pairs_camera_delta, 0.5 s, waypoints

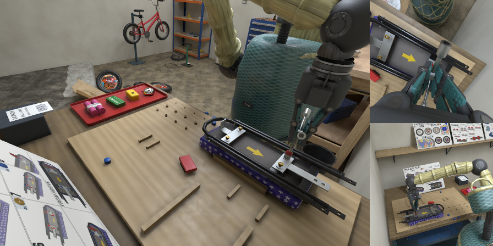R 271 23 456, -4 82 57, 83 34 -44, 11. Camera 415, 5 -83 -56

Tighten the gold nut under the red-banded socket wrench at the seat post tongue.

position x=+0 y=+0 z=-2 rotation rx=-3.1 ry=+54.6 rz=+38.0 grip=-2
